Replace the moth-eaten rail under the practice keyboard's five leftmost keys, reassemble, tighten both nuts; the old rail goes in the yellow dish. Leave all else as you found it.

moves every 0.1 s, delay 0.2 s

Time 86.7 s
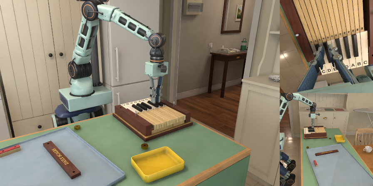C519 R519594503500600500416500446017e445491534

R500506500
R500502500
hold
R500500500500500500483
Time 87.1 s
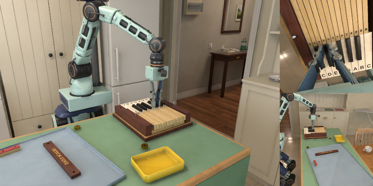C519 R519598503500600500416500446017e446492533

hold
hold
hold
hold
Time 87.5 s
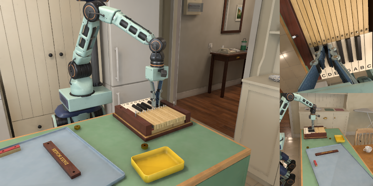C519 R520598503500600500416500446011e446492533

hold
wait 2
R500489500
R500477500
R499469499
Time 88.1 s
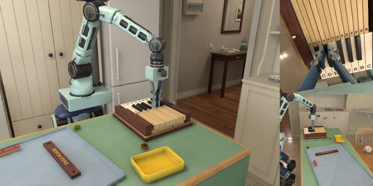C519 R520598503500600500416500446010e446492533

R495468497
R482468488
R466471478
R453481470
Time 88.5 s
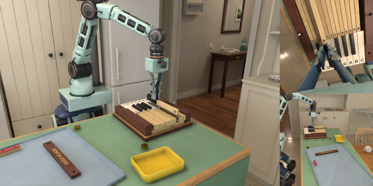C519 R518585502500600500416500446010e440488537

R446492466500500500500
R444498464
R444499464
R445500464
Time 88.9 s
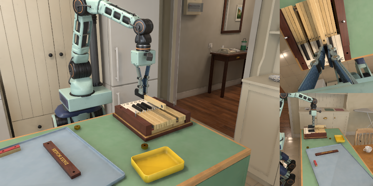C519 R500578491500600500416500446010e431485540

R445500464
R445500465
R444500464
R445501464
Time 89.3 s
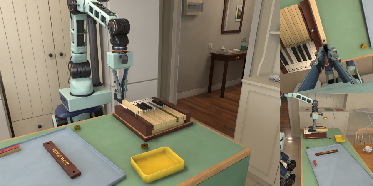C519 R476578475500600500416500446010e424483541

R445504464500500500500
R446509465
R448515466
R454525470
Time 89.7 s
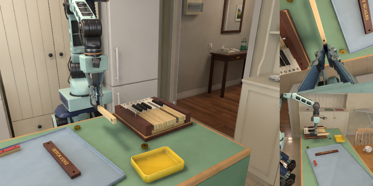C519 R452579459500600501416501445010e420484537

R463533476
R476541485
R488544493
R497536498
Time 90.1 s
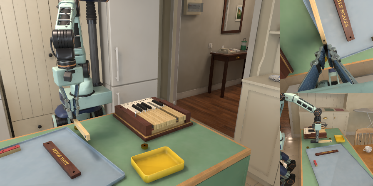C519 R430591445500600501416501446010e416489524

R500524500
R501514500
R501509500
R500505500
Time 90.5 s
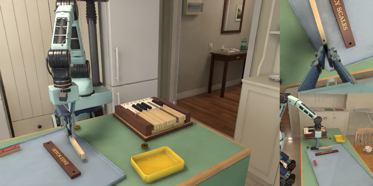C519 R428604444500600501416500445010e417491520

hold
hold
hold
R500501500500501500513
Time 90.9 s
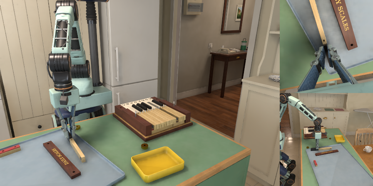C519 R428607444500600500416500445010e417492519

hold
hold
hold
hold
hold
